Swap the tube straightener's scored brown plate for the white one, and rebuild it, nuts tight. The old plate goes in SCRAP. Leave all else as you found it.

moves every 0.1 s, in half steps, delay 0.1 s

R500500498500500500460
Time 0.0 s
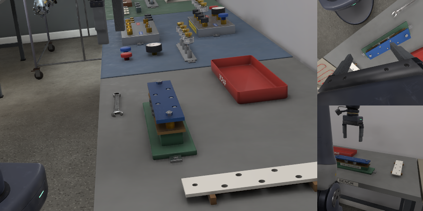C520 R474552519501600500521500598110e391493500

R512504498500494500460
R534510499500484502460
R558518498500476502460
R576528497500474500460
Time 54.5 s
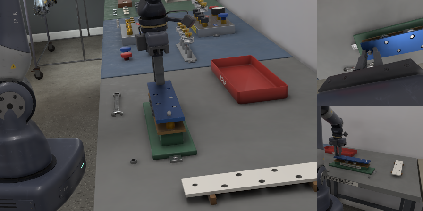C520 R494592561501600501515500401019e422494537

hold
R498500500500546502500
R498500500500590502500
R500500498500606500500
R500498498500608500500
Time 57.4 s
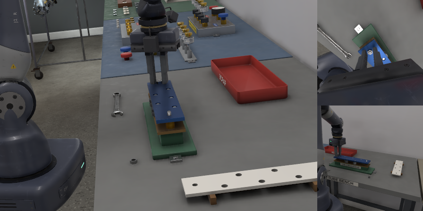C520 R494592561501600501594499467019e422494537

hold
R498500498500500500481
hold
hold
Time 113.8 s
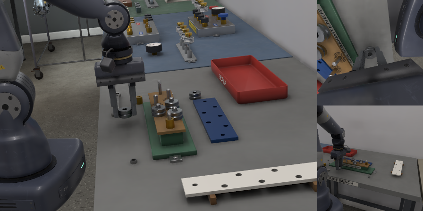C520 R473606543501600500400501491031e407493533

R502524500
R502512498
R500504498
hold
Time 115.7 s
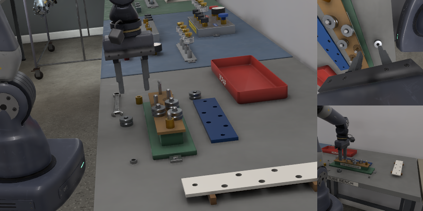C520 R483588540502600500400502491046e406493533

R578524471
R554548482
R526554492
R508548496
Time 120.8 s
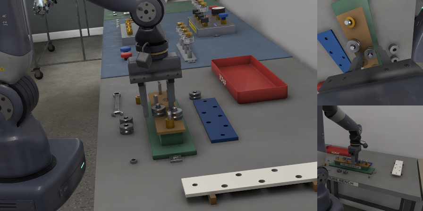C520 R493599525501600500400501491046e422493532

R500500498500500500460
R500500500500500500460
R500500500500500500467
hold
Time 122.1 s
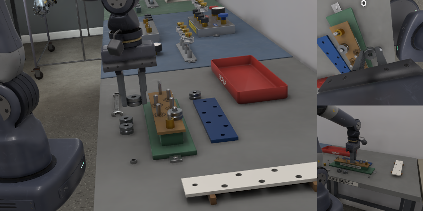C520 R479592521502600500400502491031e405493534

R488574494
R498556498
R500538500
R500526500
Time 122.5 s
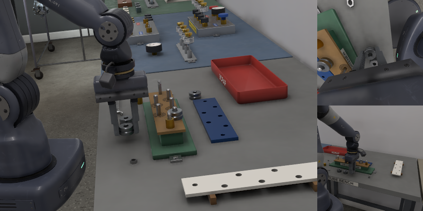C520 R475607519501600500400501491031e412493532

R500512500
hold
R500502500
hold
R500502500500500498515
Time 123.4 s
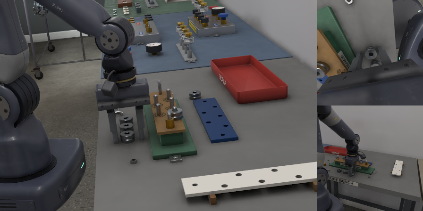C520 R476610519502600500400502491045e415493532

hold
R494476500
R496446500500500502500
R504416498
R516406498
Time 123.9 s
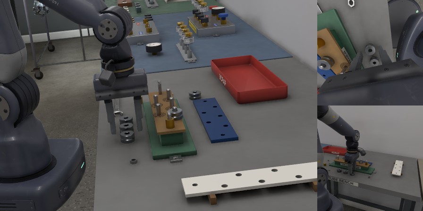C520 R475603519501600500400501491046e410493533

R546420496
R576446495
R598472493
R600496493
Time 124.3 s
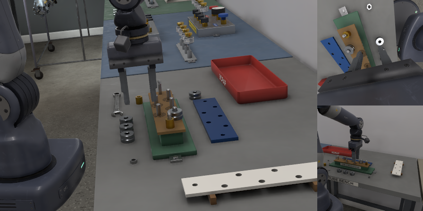C520 R487588518501600500400501491046e409493533

R578526495
R550550498
R522554498
R506546498
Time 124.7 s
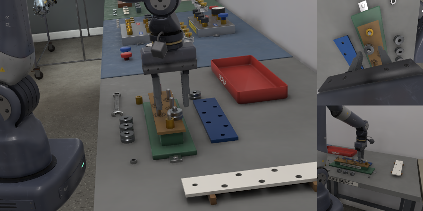C520 R502594518501600500400501491046e427494530

R500526500
hold
hold
R498500498500500500460
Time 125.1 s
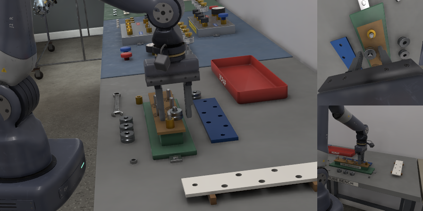C520 R502599518501600500400501491046e431495529

R498500498500500500460
R498500500500500500460
R500500500500500498467
hold
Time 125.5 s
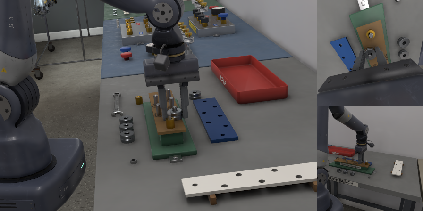C520 R502599518501600500400501491031e431495529

hold
hold
R498462500
R502430496
R524436474
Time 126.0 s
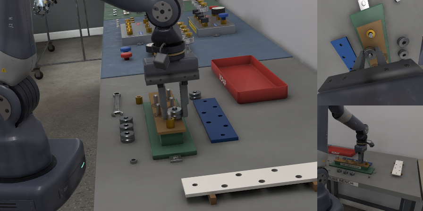C520 R502596518501600500400501491031e429495530

R552466450
R572494433
R575516429
R568548438500500500500
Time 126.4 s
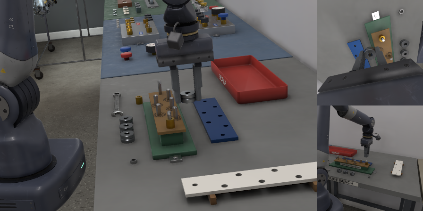C520 R512588509501600500400501491031e435496527

R550574454
R528582476
R510578490
R500558500
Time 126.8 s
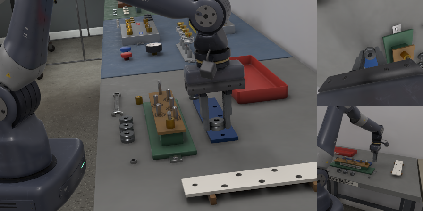C520 R523601498501600500400501491031e450503520

R498534502
R498516502
hold
hold
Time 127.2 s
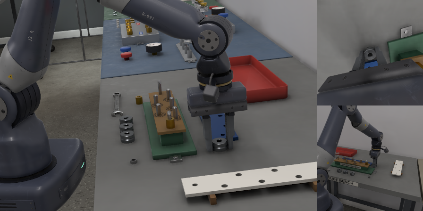C520 R523611498501600500400501491031e454506519

hold
hold
R498498500500500500515
hold
hold
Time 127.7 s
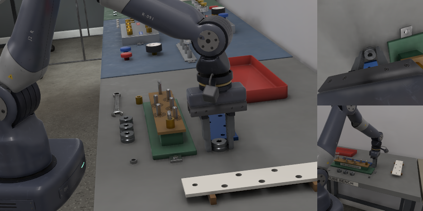C520 R523611498501600500400501491039e454506519

hold
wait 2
R498472498
R498442498
R492414500
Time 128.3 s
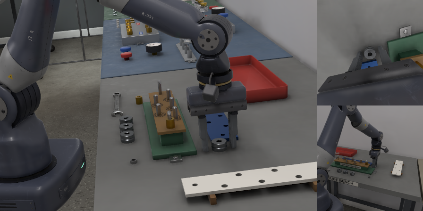C520 R523609498501600500400501491046e453505520

R484404504
R456414512
R428440521500500500486
R408468525
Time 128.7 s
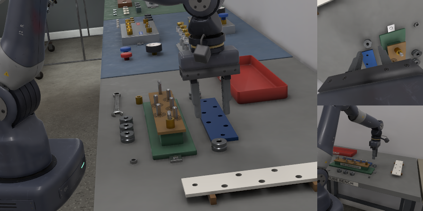C520 R519590499501600500400501491046e443500523

R404494527
R430530520
R464558510
R486562502
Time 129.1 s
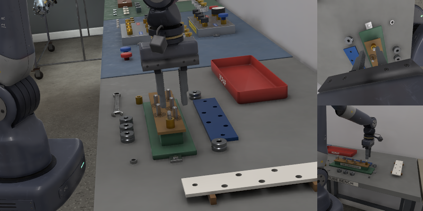C520 R501589505502600500400502491032e426494528

R496546500
R500526500
hold
hold
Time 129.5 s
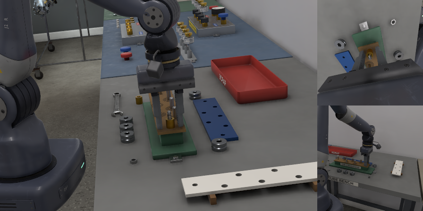C520 R499599505501600500400501491032e430495527

R500500500500500500468
hold
hold
hold
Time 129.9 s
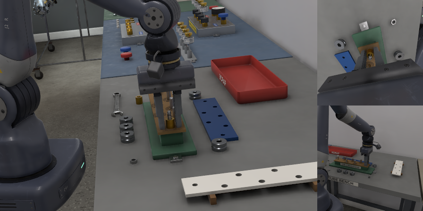C520 R499599505501600500400501491019e430495527

hold
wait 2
R498480498
R498460498
R498444500
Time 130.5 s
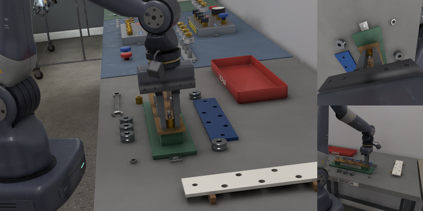C520 R499598505501600500400501491017e429495527

R492440500
R464454496
R436474492
R416506493
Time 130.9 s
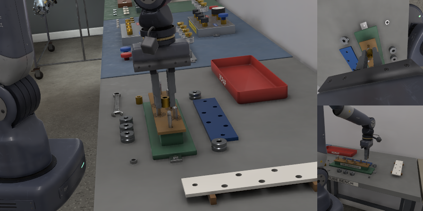C520 R496587505501600500400501491017e421493529

R414536493
R436568492
R464588494
R486586498
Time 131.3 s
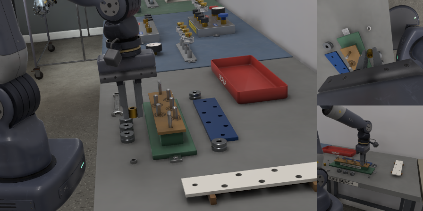C520 R480593503502600500400502491017e411493532

R496570500
R500548500
R500530500
hold
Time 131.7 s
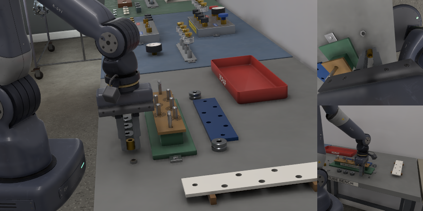C520 R478609503501600500400501491017e419493528

R500502500
hold
hold
R500502500500500500515
hold
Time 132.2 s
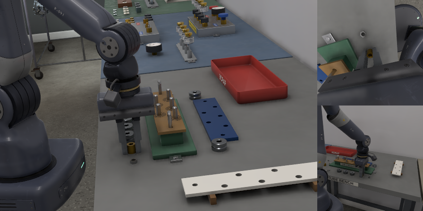C520 R478610503501600500400501491017e421493528

hold
hold
hold
R496502498500500500500
hold
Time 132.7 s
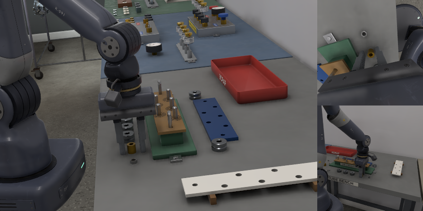C520 R478610503501600500400501491031e421493528

hold
R496474498
R496442500
R500412504
R506402514
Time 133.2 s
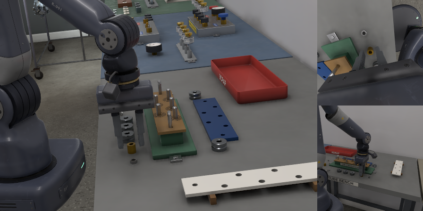C520 R478604503501600500400501491032e416493530

R522416540
R538440566500500500540
R551470584502500500540
R557494590502500500540
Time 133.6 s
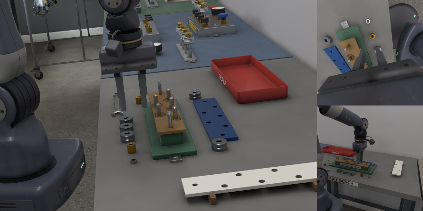C520 R483587511502600499400502491032e408493533

R559508592502500500534
R553520584
R532544552
R516564522
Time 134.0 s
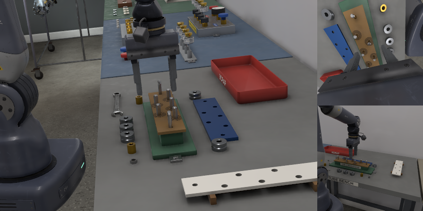C520 R495588530501600500400501491069e417493533

R504560504
R500546500
R500524500
hold
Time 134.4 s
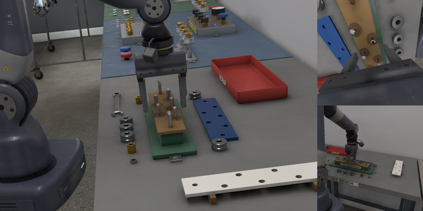C520 R497600533501600500400501491076e425494533

hold
hold
R500500498500500500460
R500500498500500500460
R498500500500500500460
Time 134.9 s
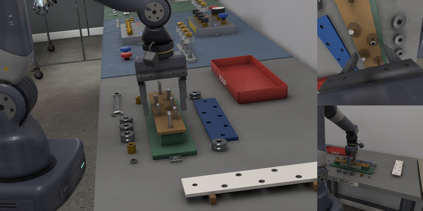C520 R497601533502600500400502491070e426494533

R498498500500500500460
R500498500500500500490
R500498498500500500490
R498500498500500500490
hold
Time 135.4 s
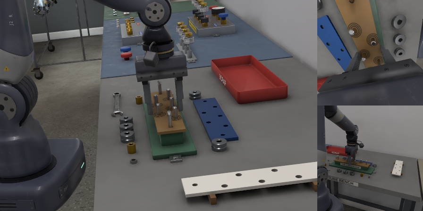C520 R497601533501600500400501491058e426494533

hold
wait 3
R500484500
R500468500
R498460500
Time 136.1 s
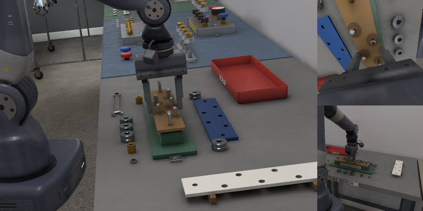C520 R497599533501600500400501491058e425494533

R498458498
R498452498
R500450502
R516456522
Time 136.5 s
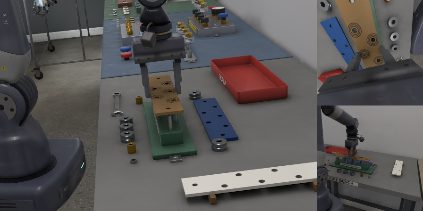C520 R497589533502600500400502491058e420493533

R536468546
R552486566
R563502578
R567508582
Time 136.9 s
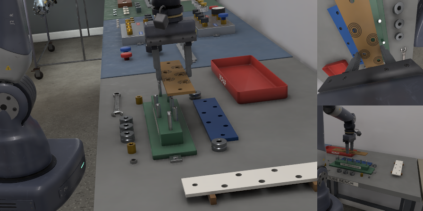C520 R505584544501600500400501491058e424494534

R569510584
R567508584502498500500
R567508582
R567508582
